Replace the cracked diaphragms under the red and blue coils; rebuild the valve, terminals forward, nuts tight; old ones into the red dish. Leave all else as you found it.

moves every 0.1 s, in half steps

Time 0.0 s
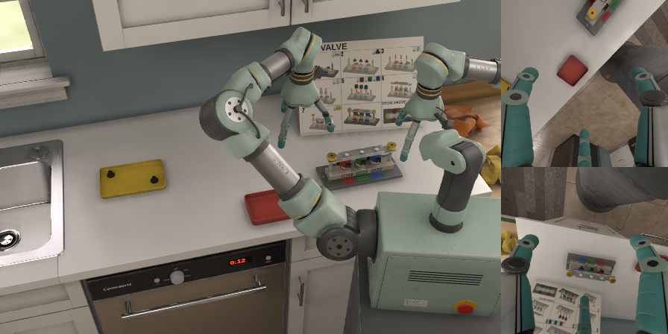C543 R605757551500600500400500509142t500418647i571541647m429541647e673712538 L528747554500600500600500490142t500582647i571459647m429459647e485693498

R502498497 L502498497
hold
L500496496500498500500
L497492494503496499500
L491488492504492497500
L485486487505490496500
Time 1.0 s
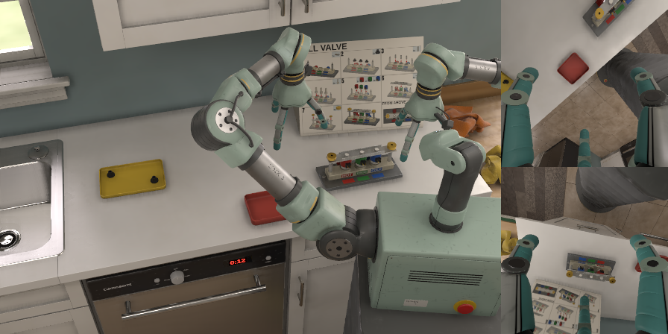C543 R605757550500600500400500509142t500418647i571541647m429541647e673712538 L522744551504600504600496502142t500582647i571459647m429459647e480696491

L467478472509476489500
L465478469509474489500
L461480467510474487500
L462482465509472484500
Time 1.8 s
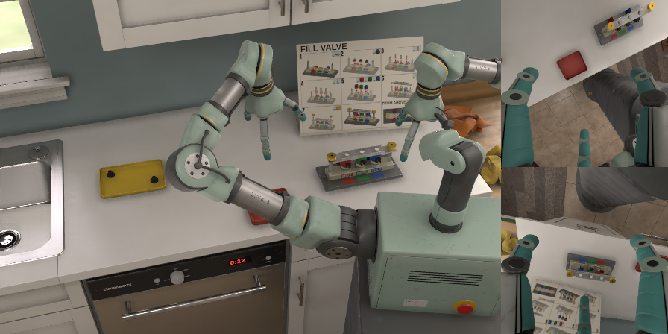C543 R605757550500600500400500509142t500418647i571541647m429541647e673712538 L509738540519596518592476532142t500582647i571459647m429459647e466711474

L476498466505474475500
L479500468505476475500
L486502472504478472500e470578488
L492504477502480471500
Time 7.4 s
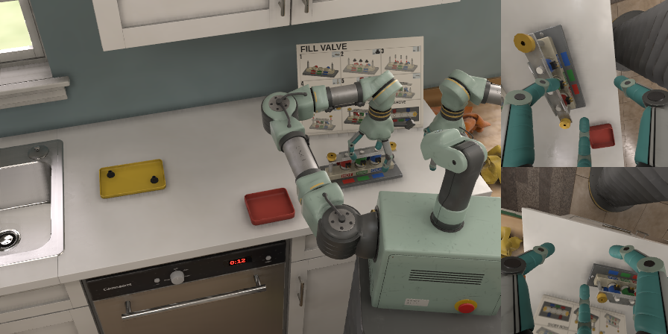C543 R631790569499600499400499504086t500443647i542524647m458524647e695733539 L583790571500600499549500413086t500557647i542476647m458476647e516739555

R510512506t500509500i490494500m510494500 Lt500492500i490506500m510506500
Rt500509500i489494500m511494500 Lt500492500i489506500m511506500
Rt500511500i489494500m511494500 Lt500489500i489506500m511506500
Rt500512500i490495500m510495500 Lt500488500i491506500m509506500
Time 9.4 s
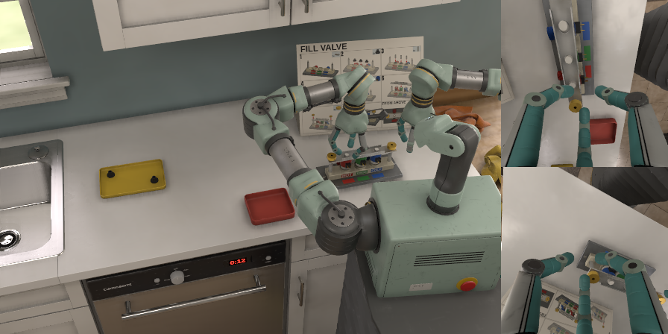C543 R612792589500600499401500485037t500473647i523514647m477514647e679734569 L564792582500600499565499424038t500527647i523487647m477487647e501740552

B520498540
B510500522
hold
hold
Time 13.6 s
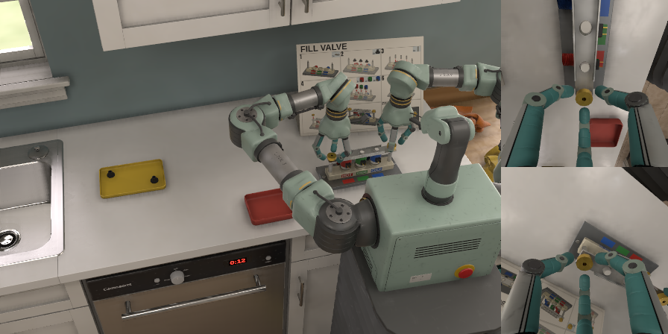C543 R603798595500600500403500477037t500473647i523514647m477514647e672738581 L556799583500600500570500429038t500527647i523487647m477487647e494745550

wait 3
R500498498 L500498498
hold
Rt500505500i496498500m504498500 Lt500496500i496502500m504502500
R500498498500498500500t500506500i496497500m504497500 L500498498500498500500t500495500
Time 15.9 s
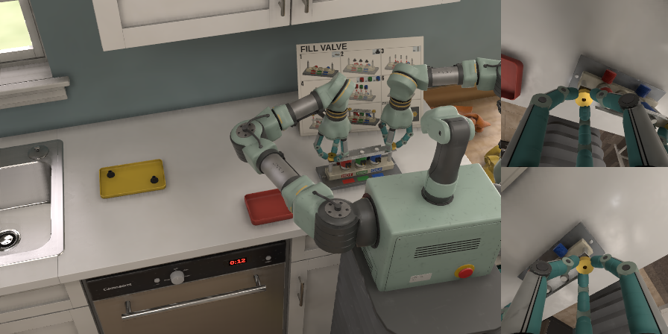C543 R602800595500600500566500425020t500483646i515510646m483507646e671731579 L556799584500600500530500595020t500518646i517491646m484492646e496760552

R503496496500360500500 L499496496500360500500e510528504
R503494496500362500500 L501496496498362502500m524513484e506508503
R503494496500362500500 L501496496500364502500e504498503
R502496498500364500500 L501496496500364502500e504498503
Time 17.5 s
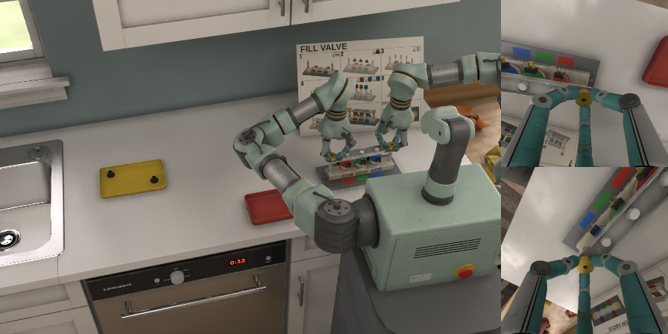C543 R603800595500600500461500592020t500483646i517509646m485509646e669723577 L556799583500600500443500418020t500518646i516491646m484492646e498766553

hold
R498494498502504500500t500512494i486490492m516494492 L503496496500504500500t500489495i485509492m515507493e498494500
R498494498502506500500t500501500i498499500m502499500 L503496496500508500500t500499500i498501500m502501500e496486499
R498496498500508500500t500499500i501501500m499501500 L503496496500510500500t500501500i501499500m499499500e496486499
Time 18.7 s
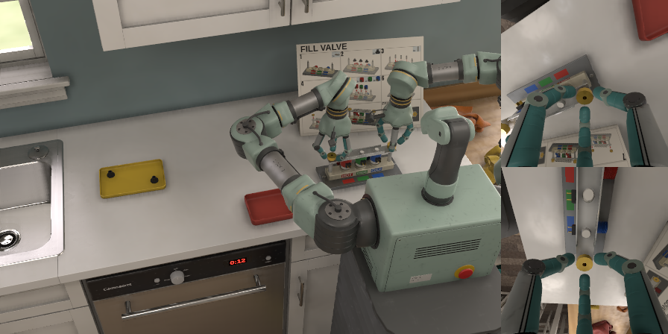C543 R603798595500600500523500597035t500475646i522513646m478513646e669724577 L556798583500600500405500469032t500524646i521489646m479488646e496755552

R500496498500642500500 L500494498500642500500i501499500m499499500
R500498498500642500500 L500496498500642500500
R500498498500642500500 L500498498500642500500
R501498496500642500500 L500498498500642500500
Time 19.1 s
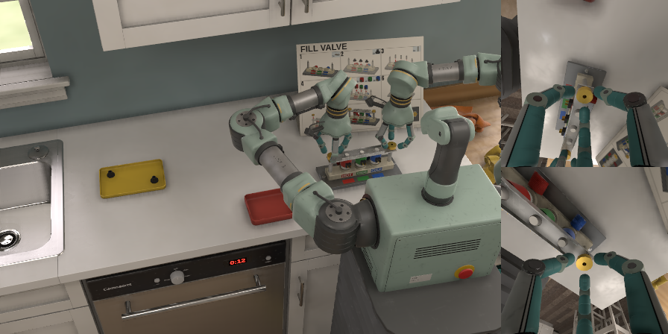C543 R603798595500600500593500536035t500475646i522513646m478513646e670726578 L556797584500600500421500561034t500525647i522488647m478487646e495748551

R501498496500644500500 L501498496500644500500
R500496498502644500500 L501498496500644500500
R500498498502644500500 L501496496500642498500
R500498498500642500500 L498496498500642498500
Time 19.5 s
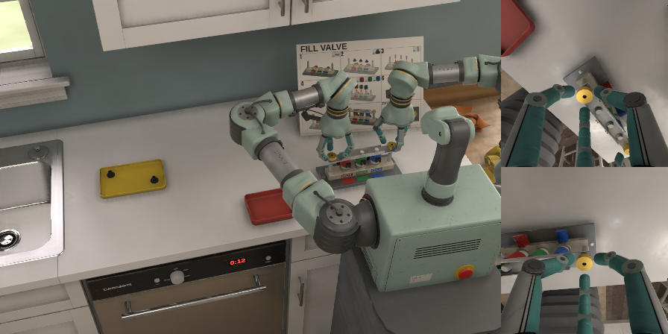C543 R603798595500600500588500452035t500475646i522513646m478513646e670728578 L556797583500600500496500600035t500525647i522487647m478487646e495742550

R500498498500642500500 L498498498500642500500
R502498498500642500500 L500498498500642500500e502482498
R500496498500644500500 L500498498500642500500
R501498496500644500500 L500496498500642500500
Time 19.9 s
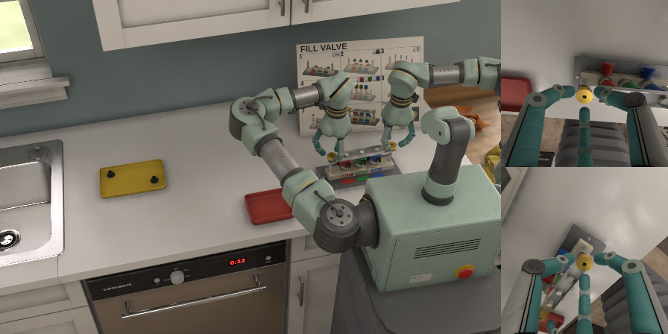C543 R603798595500600500520500402035t500475646i522513646m478513646e671731579 L556797583500600500573500568035t500525647i522487647m478487646e495737549

R501498496500642500500 L500498498500644500500
R501498496500642500500 L500496498500644500500
R500496498500642500500 L500498498500644500500
R500498498500644500500 L501496496500642498500
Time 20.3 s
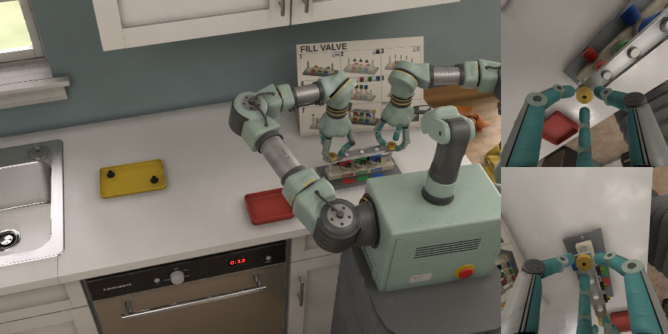C543 R603798595500600500438500421035t500475646i522513646m478513646e672734580 L556797584500600500599500488035t500525647i522487647m478487646e495733548

R500498498500644500500 L501498496500642500500
R500500498500644500500 L500500498500642500500
R501502496500640500500 L500502498500642500500
R500506498500632500500 L500504498498634500500
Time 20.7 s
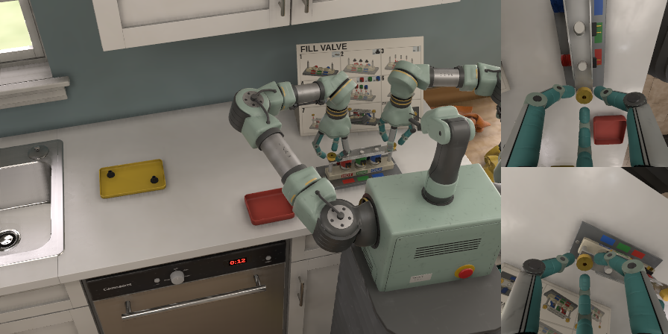C543 R603798595500600500401500486035t500475646i522513646m478513646e672739581 L556798583500600500564500423035t500525647i522487647m478487646e496730548

R500508498500624500500 L500506498500624500500
R500506498500598500500e499538506 L500506498500596500500
R500502498500558500500 L500504498500558500500
hold
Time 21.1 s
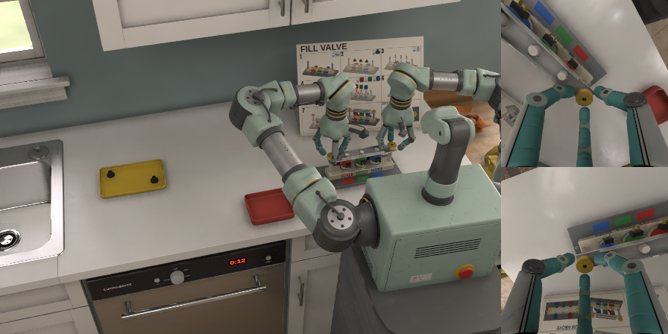C543 R603799595500600500416500555035t500475646i522513646m478513646e672744582 L556799583500600500497500400035t500525647i522487647m478487646e497728547

hold
hold
hold
R499498496500496500500t500505500i496498500m503498500 L501498496500496500500t500495500i496502500m504502500
R499498496500494500500 L503498496500494500500
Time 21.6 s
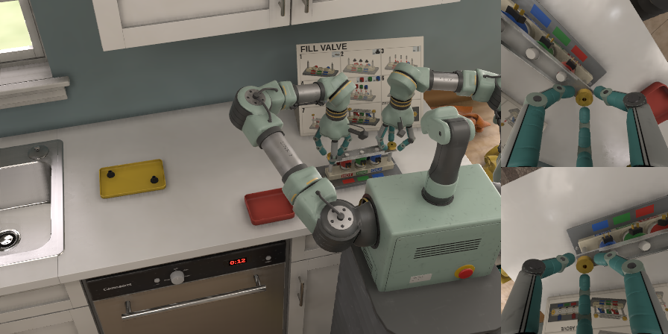C543 R603799595500600500417500556033t500476646i521512646m479513646e672745582 L556799584500600500495500400033t500524647i522488647m478488647e497728547

R499498496500492500500t500505500i496498500m503498500 L503498496500492500500t500495500i496502500m504502500
R501498496500484500500t500505500i496498500m503498500 L501496496500484500500t500495500i495502500m504502500
R500498498500446500500t500502500i496498500m503498500 L500496498500446500500t500495500i496502500m502501500
R500496498502402500500t500499500i496498500m504498500 L500498498500402500500t500500499i495503500m500500499
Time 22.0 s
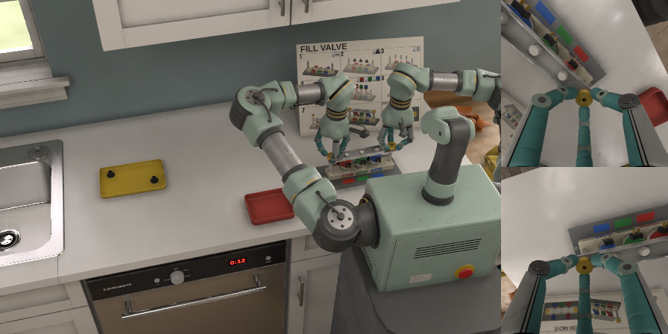C543 R603799594500600500411500545024t500480647i517510647m481511647e672744582 L556799583500600500508500400024t500519647i518490647m482489647e497729548

R500496498502372500500t500502500i499499500m501500500 L500498498500370500500t500494497i492504496m508506496
R500498498500360500500t500509497i493495496m508497497 L500498498500360500500t500488494i486508492m515510492
R500498498500358500500t500515493i486490491m516493491 L500498498502358500500t500484492i480510488m520513489e495524505
R498498498500356500500t500518491i481487487m521490488 L500496498502356500500t500484492i480510488
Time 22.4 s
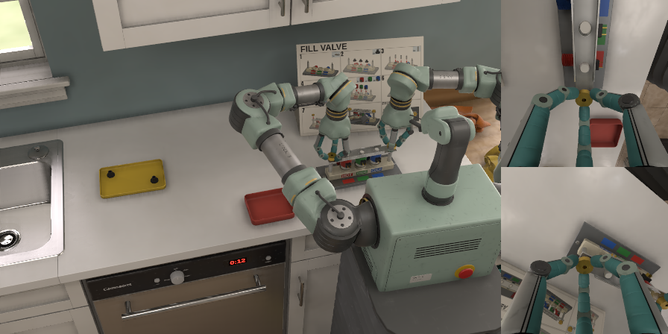C543 R603799595500600500405500467022t500482647i515510646m482509646e672739581 L556799583500600500577500437021t500518646i516492647m483490646e496732548

R499496496500356500500 L501496496500356500500
R499496496500356500500t500516492 L498496498500356500500i480510488
R499496496500356500500m519492490 L499496496500356500500
R499496496500356500500 L499496496500356502500
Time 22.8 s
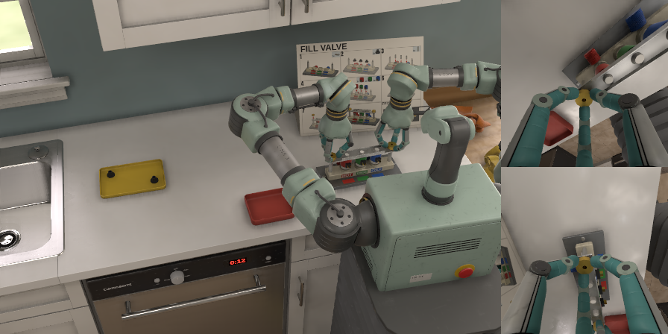C543 R603800595500600500464500407020t500482646i515510646m483508646e671735580 L556799584500600500598500518021t500518646i516491646m483491646e495735549

R499496496500356500500 L501496496500356502500
R499496496500356500500 L501496496500356500500e501532508
R499496496500356500500i482486489m520493490 L501496496500356500500
R501494494500356500500 L501496494500356500500
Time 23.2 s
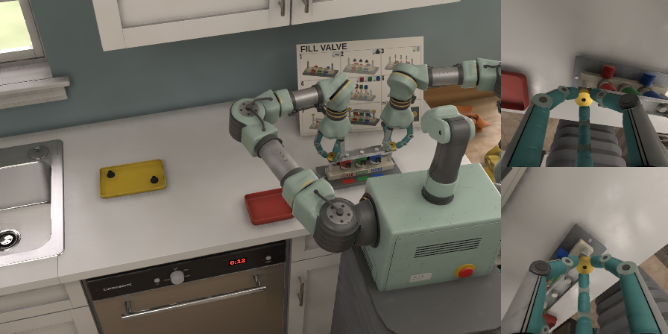C543 R603799595500600500549500413020t500482646i515510646m483509646e671731579 L556799584500600500549500587021t500518646i517492646m484490646e494740550

R501496494500356500500 L501496494500356500500
R501496496500356500500 L501496494500356502500i479509488
R501496496500356500500 L501496494500358502500
R501496496500356500500 L501496494500358502500
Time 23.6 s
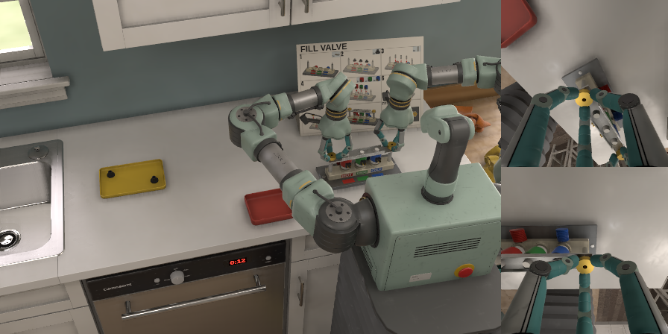C543 R602799595500600500598500481020t500482646i516509646m484509646e670728579 L556799584500600500465500594021t500518646i517492646m484491646e494745550

R501496496500358500500 L503496494500356500500e505538507
R501496496500358500500 L503496494500356500500
R500496498500356500500 L503496494500356500500
R500496498500356502500 L503496494500358500500
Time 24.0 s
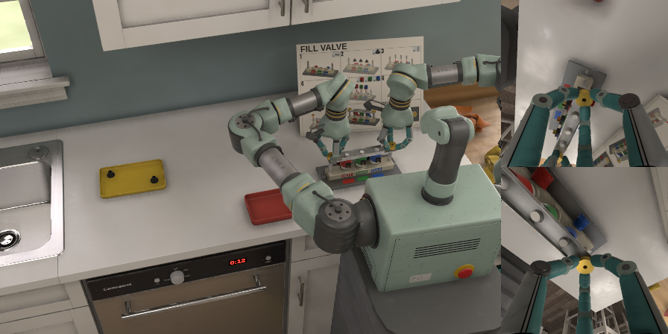C543 R602799594500600500578500563020t500483646i516509646m484510646e670726578 L556799584500600500406500533021t500518646i516491646m483491646e495751551

R500496498500356502500 L503496496500356500500
R500496498500356500500i481486487 L503496496500356500500e513544508
R500496498500356500500 L505496497500356500500
R500496498500364500500 L505496497500366500500
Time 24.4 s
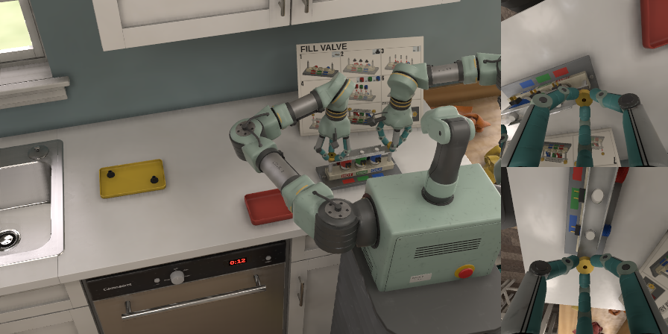C543 R603799594500600500502500600020t500482646i516509646m484510646e669724577 L556799583500600500414500449021t500518646i516491646m483491646e496758552

R500496498500404500500 L503496496500406500500
L503496496500452500500
R498496498500484500500
hold
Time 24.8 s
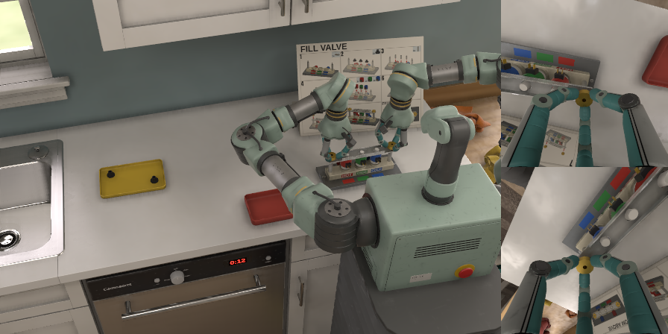C543 R603799594500600500461500592020t500482646i516509646m484509646e669724577 L556799583500600500442500418021t500518646i516491646m483491646e497761552

L502496498m519509490
Rt500512495i485489492m514494493 Lt500488495i484508492m515507493
R500496498500504500500t500504499i495496498m505498498 L502496498500504500500t500496499i494503498m505503498
R500496498500506500500t500499500i501500500m499500500 L502496498500506500500t500501500i501500500m499500500
R500496498500508500500t500498500i502501500m499501500 L502496498500510500500t500502500i502499500m498499500
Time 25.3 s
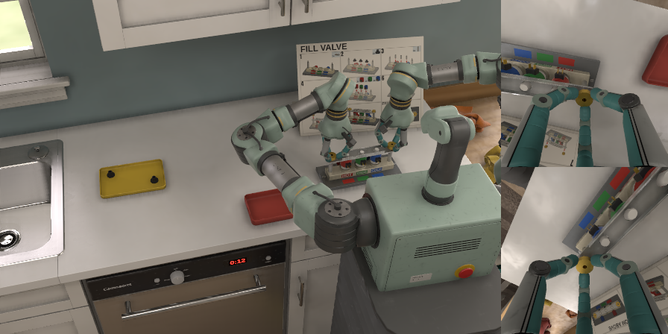C543 R603799595500600500462500593024t500480647i517510647m482510646e669723577 L556799583500600500441500419024t500520647i517491647m481491647e497761553

R501498496502510500500t500497499i503501499m498502499 L502498498500510500500t500503499i503498499m498499499
R501498496502510500500t500497499i503502499m497502499 L500498498500510500500t500503499i503498499m497498499
R501496496500516500500t500496500i504502500m496503500 L501498496500516500500t500504500i504498500m497497500
R500492498500554500500m497502501 L501492496500554500500i503498501m498498501
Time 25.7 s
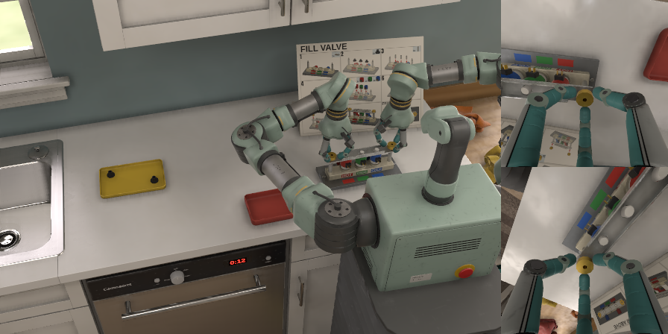C543 R603799594500600500470500595032t500476646i521512646m479512646e669724577 L556799583500600500434500425032t500524646i521489646m478488646e497761553

R500488498500598500500m499501501 L501488496500596500500
R500488498500628500500t500499500 L500486498500628500500
R500490498500638500500 L500490498500638500500t500501500
R500494498500642500500 L500492498500642498500
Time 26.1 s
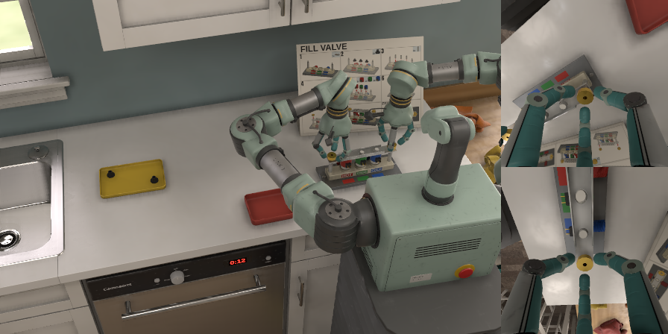C543 R602797595500600500543500590034t500475647i522512646m478513647e669724577 L556797583500600500401500490034t500525646i522488647m477488647e496754552

R500496498500644500500 L500496498500642498500
R500496498500644500500 L500496498500642500500
R501498496502642500500 L500498498500642500500e497472495
R501498496502642500500 L500496498500642500500
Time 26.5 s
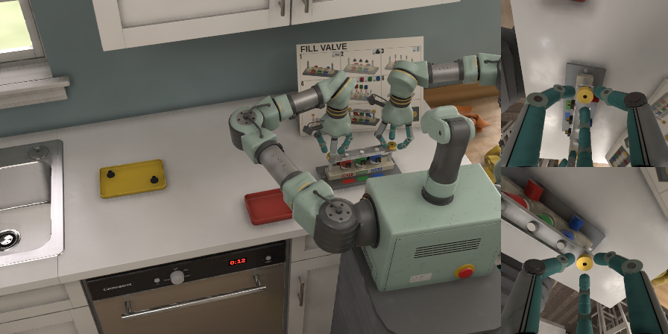C543 R602797595500600500597500525034t500475647i522512646m478513647e670726578 L556797583500600500428500569035t500525646i522488647m477488647e495747551

R501498496500642500500 L500498498500644500500
R500498498500644500500 L500496498500644500500
R502498498500644500500 L500498498500642500500
R500498498500642500500 L500498498500642500500
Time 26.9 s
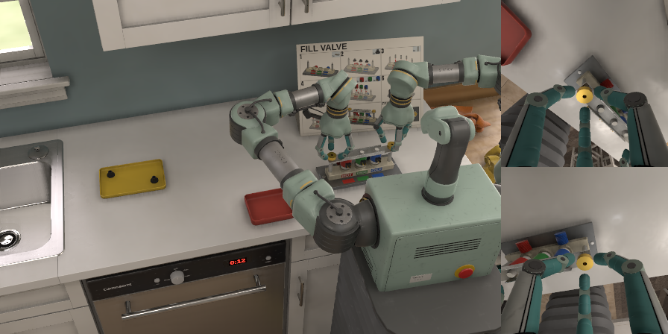C543 R602797594500600500582500442034t500475647i522512646m478513647e670729578 L556797583500600500506500600035t500525646i522488647m477488647e495742550

R501498496500642500500 L501498496500642498500
R500498498500642500500 L501496496500644498500
R500496498500644500500 L501496496500642500500
R500498498500644500500 L500496498500642500500
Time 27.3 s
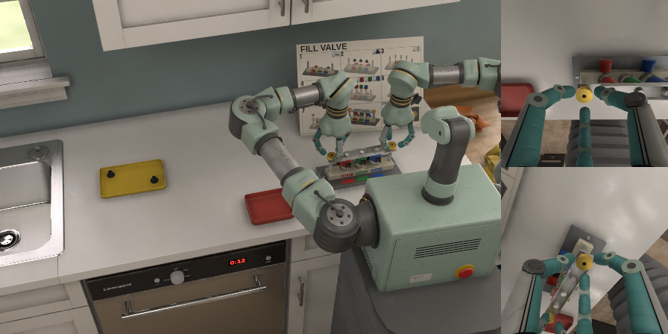C543 R602797595500600500509500400034t500475647i522512646m478513647e671732579 L556797583500600500580500560035t500525646i522488647m477488647e495737549

R501498496500644500500 L500498498500642500500
R500498498500642500500 L500498498500642500500
R501498496500642500500 L500498498500644500500e504488499
R500496498500642500500 L500496498500644500500
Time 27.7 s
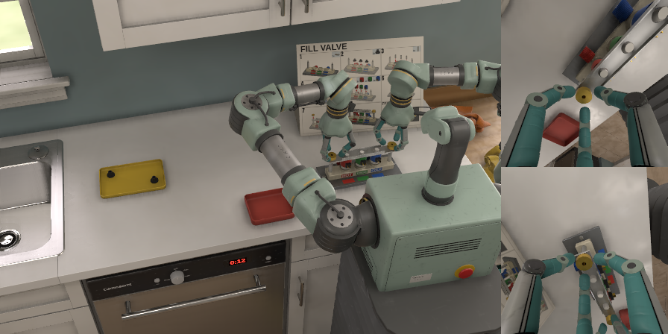C543 R603797594500600500430500429034t500475647i522512646m478513647e672735580 L556797583500600500597500478035t500525646i522488647m477488647e496733548

R501498496500642500500 L500498498498644500500
R500500498500642500500 L500498498500642500500
R500502498500642500500 L500502498500642500500
R500506498500644500500e497526506 L501506496500642498500
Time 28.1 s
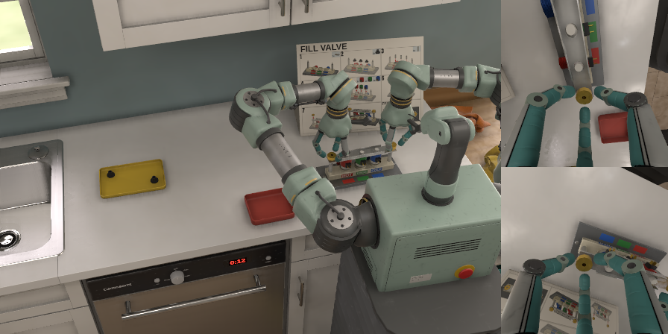C543 R603798594500600500400500507034t500475647i522512646m478513647e672740581 L556798583500600500546500411035t500525646i522488647m477488647e496730548

R500508498500636500500e495536507 L500508498500636500500
R500506498500596500500e497532506 L500506498500594500500
L500502498500548500500
hold
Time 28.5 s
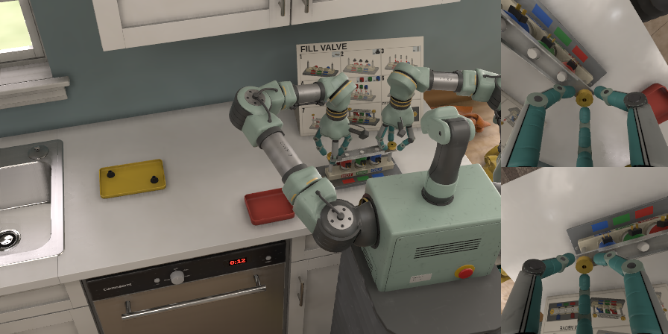C543 R603799595500600500417500556034t500475647i522512646m478513647e672745582 L556799583500600500496500400035t500525646i522488647m477488647e497729548

L501498496500504500500
R501498496500500500500
hold
Rt500504500i497498500m503498500 L500498498t500496500i496502500m504502500
R500498498500498500500t500505500i496498500m504497500 L500498498500496500500i495503500m505502500
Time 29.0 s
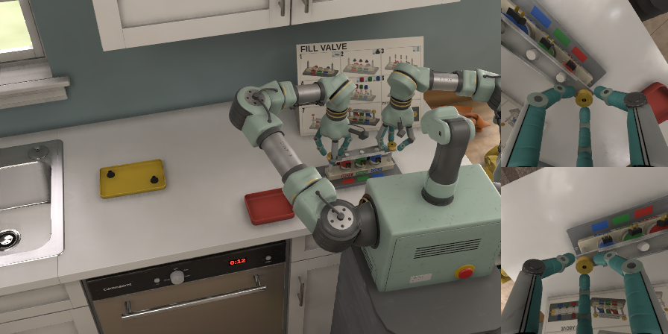C543 R603799594500600500418500557033t500476647i521512646m479513647e672745582 L556799583500600500495500400033t500525646i521488647m478488647e497729547

R500498498500494500500t500505500i496498500m504497500 L500498500500494500500t500495500i495503500m505502500
R500498498500492500500t500505500i496498500m504497500 L500496498500492500500t500496501i495503500m505503500
R500496498500484500500t500505500i496498500m504498500 L500496498500484500500t500496500i499500499m501500499
R500496498500446500500t500500499i496498500m501500500 L501498496500446500500t500499500i498501499m502501499
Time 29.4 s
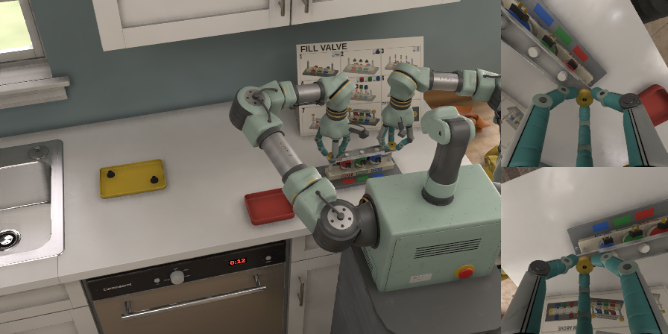C543 R603799594500600500415500553024t500480647i517510647m482510647e672744582 L556799583500600500500500400024t500520647i518490648m482489648e497729548

R498498498500402500500t500504498i496497498m506497497 L500498498500402500500t500494497i490505495m510506495
R498498498502372500500t500511495i489493494m514493493 L500498498500372500500t500488494i483510491m517511491
R500498498502360500500t500517492i482489489m520490488 L500498498500360500500t500486493i481510489m519512489
R501496496500356500500t500518491i482489488m521490488 L500496498500356500500t500485493i480510489m520512489
